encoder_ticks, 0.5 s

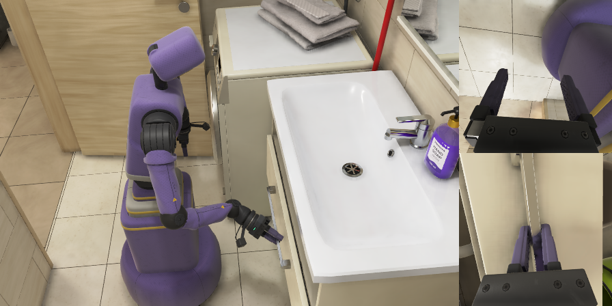R joints 13 29 -33 88 -51 -57 -5, 420 -266 122, 78 -50 -38, -44 0 -90, 15. L joints -11 83 -56 127 13 -44 77, 109 266 91, 0 0 -100, 0 -100 0, 68. Torso joints 139. Camera 261 -1129 1299, 2 74 -67, 100 -7 -5
2192,2374,1677,3049,1470,1394,1986,15,1922,2989,1412,3494,2191,1542,2922,68,139

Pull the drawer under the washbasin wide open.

2059,2417,1685,3166,1421,1349,2029,0,1919,2990,1411,3495,2185,1543,2927,68,139
